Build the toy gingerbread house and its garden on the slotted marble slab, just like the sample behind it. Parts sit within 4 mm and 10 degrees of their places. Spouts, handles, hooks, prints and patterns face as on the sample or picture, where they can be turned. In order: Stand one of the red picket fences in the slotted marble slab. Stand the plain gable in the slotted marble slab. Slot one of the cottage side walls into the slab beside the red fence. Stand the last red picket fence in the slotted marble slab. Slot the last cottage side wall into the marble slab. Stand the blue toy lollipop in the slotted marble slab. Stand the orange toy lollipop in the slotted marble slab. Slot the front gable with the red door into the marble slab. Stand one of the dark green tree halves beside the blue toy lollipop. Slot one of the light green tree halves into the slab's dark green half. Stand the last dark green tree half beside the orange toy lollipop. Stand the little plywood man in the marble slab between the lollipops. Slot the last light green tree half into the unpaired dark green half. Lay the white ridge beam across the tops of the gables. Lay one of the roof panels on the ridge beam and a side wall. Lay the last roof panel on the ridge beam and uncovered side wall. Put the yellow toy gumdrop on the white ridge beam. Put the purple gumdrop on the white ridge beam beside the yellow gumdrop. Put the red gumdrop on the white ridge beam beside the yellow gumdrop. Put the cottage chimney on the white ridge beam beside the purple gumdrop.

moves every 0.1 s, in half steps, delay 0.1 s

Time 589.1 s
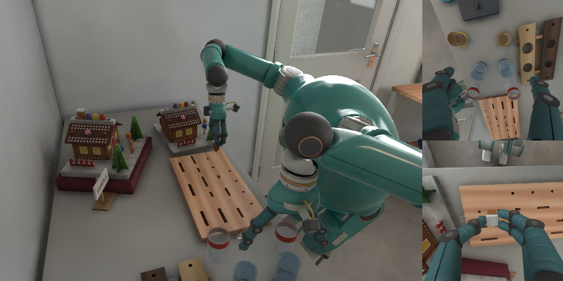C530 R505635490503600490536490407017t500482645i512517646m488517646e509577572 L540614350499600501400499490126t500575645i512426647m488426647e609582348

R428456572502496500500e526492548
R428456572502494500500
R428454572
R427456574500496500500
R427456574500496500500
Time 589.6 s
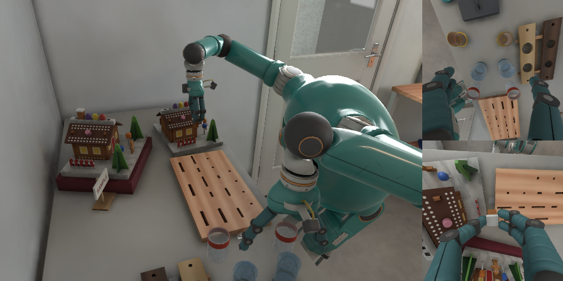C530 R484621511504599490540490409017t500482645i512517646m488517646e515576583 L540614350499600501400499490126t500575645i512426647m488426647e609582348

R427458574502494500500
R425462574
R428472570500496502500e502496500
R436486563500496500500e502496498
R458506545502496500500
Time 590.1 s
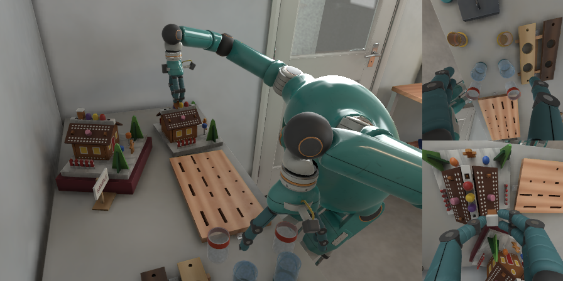C530 R464613530505599490544489411017t500482645i512517646m488517646e516576584 L540614350499600501400499490126t500575645i512426647m488426647e609582348

R478522520
R491520507
hold
hold
hold
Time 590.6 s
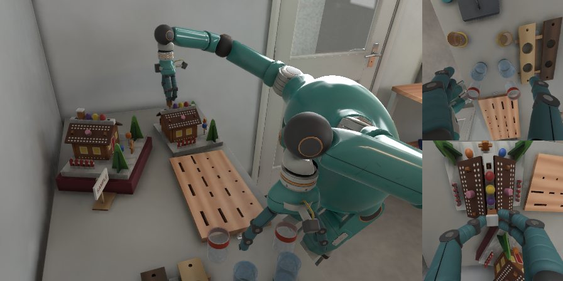C530 R462616533504600491545490411017t500482645i512517646m488517646e516577584 L540614350499600501400499490126t500575645i512426647m488426647e609582348

hold
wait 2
R502500500502498502500
R502502498
R502506498502498504500
R500510498504496504500
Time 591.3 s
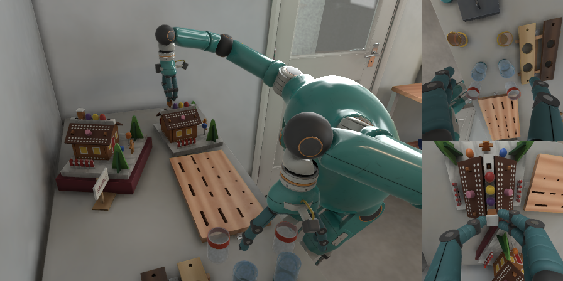C530 R462617533502600493547492412017t500482645i512517646m488517646e516577585 L540614350499600501400499490126t500575645i512426647m488426647e609582348

R500512500
R500516500
hold
hold
hold
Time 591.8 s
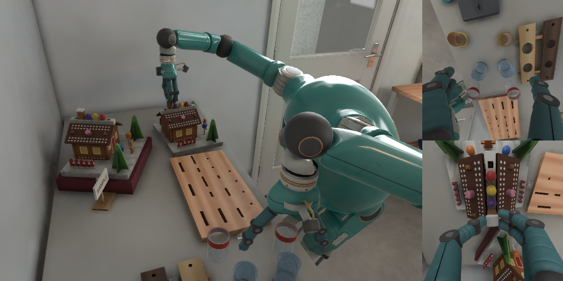C530 R462619533502600494548494412020t500481645i512518646m488518646e516578585 L540614350499600501400499490126t500575645i512426647m488426647e609582348

Rt500504498i500497499m500497499
Rt500501500i500499500m500499500
Rt500498500i500501500m500502500
R500502500t500497500i500503500m500503500
Rt500496500i500504500m500504500
Ri500504500m500504500
hold
Rt500498500i500502500m500502500
R500492500
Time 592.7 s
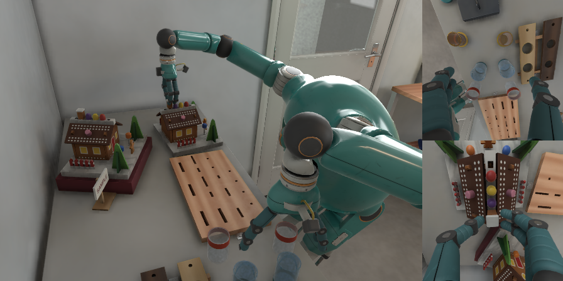C530 R462619533502600494547494412028t500477645i512522646m488522646e516578585 L540614350499600501400499490126t500575645i512426647m488426647e609582348

R500478500i500501500m500501500
R502470496
R505474490
R507482487
R510492481
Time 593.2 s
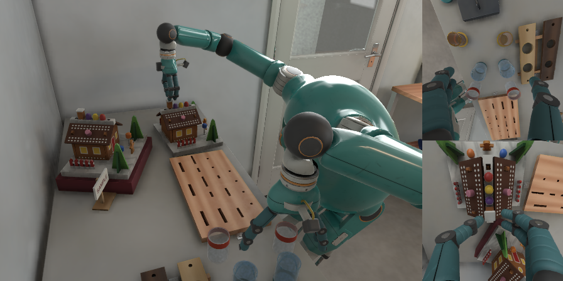C530 R463613532502600494548494412030t500476645i512523647m488523646e516576583 L540614350499600501400499490126t500575645i512426647m488426647e609582348

R510504479
R507514483
R505522490
R502526496
R500522500
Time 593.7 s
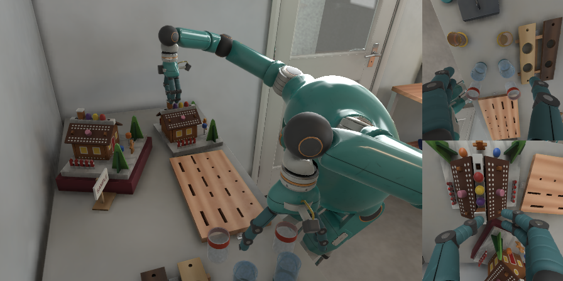C530 R465616528501600494548494412029t500477645i512523647m488523646e515577583 L540614350499600501400499490126t500575645i512426647m488426647e609582348

hold
Rt500499501
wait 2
R500498500t500488502i500509500m500509500
R498482502t500478501i500516500m500516500
R495454510t500476500e504480494
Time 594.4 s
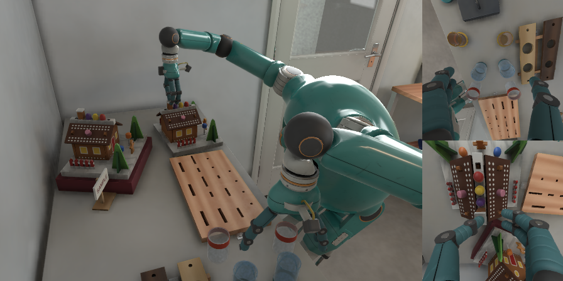C530 R465616528501600494548494412037t500472646i512526647m488526647e515577583 L540614350499600501400499490126t500575645i512426647m488426647e609582348

R492434521t500490499e503470488
R483428541t500500499e507474493
R475436560e506478495
R472450570t500503500e508482499
R472468568e506480497
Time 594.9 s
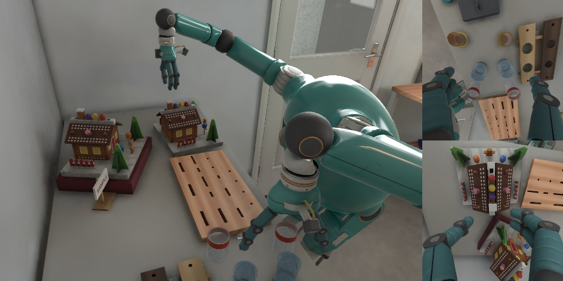C530 R459598540502600493548493412062t500459645i512538646m488538646e516570581 L540614350499600501400499490126t500575645i512426647m488426647e609582348

R478482552e504484496
R485490535e502492498
R493496517
hold
hold
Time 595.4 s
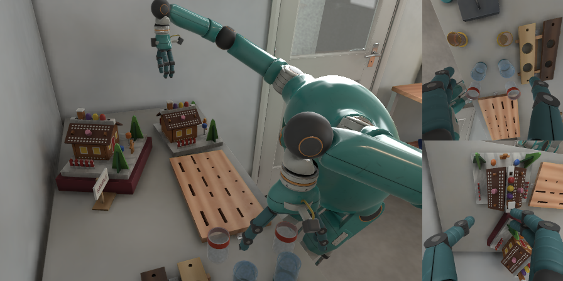C530 R456596549502600493548493412062t500459645i512538646m488538646e517568581 L540614350499600501400499490126t500575645i512426647m488426647e609582348

R500500500
hold
hold
hold
hold
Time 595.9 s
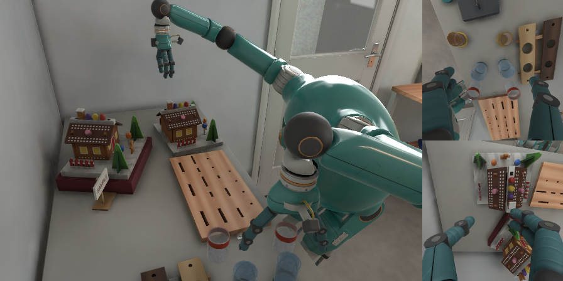C530 R456596549502600493548493412062t500459645i512538646m488538646e517568581 L540614350499600501400499490126t500575645i512426647m488426647e609582348

hold
hold
hold
hold
hold
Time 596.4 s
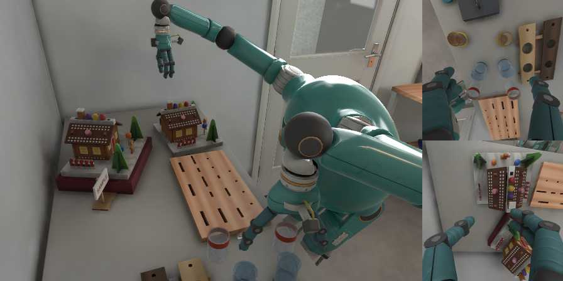C530 R456596549502600493548493412062t500459645i512538646m488538646e517568581 L540614350499600501400499490126t500575645i512426647m488426647e609582348

done
